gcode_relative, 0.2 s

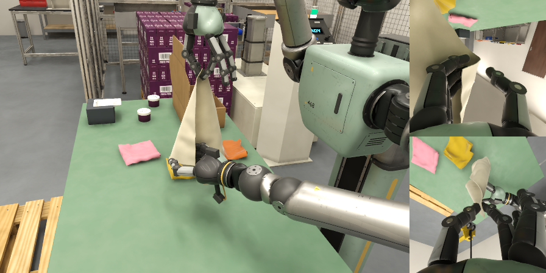R 520 13 381, 4 4 -100, -73 68 0, 0, tips 0 -3 144, 23 78 145, 0 9 149, -23 78 145. L 573 42 158, 53 -82 -19, 84 55 -1, 30, tips 0 25 145, 23 -23 147, 0 -23 147, -23 -23 147. Base. Camera 708 689 587, -26 -84 -48, -96 27 4

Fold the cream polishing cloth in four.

G4 P0
